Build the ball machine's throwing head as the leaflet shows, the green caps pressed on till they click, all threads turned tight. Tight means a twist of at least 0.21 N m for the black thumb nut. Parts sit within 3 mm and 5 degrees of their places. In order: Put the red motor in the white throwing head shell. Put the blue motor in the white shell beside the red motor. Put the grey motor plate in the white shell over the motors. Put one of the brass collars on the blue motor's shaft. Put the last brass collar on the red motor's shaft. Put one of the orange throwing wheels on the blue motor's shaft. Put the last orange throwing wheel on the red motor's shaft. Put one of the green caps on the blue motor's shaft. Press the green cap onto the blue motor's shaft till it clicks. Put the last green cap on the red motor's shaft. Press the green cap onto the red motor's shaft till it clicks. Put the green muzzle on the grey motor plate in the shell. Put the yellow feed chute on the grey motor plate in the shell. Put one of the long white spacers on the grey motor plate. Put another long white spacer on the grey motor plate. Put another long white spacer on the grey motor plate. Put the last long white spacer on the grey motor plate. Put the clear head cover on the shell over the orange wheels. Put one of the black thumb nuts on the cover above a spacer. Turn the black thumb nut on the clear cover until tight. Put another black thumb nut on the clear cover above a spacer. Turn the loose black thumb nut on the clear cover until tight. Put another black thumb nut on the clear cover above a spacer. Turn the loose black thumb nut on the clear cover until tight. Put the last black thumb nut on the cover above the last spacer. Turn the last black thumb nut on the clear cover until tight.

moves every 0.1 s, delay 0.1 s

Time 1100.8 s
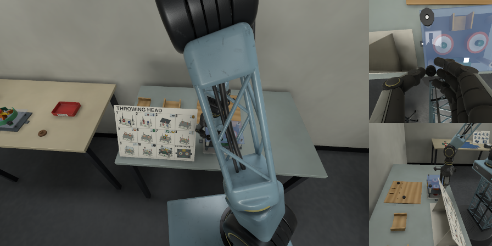C552 R537679377500600500598500480026t500476676i530517676m500525679r470517676e511513319

Rt500493500m500502500
Rt500497500i500506501m500499500r500506501
R500500500500495500500i500504501r500504501
R500500500500486500500t500501500e502499500
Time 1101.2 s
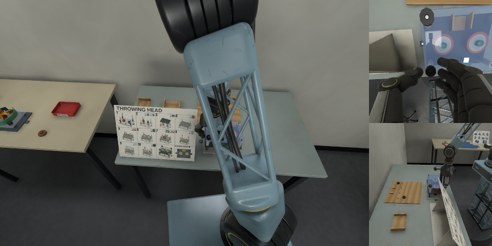C552 R537680377500600500598500481035t500470676i530525677m500528678r470525677e511514319

R501500500500472500500
R501499499500458500500
R501499500500449500500
R501499500500446500500
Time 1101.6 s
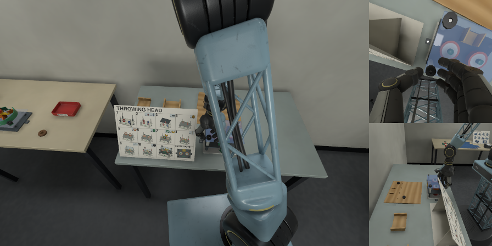C552 R538679377500600500596500528034t500470676i530527678m500527678r470527678e515512319

R500500500500446500500
R501500500500446500500
R501500500500446501500
R500499500500446501500
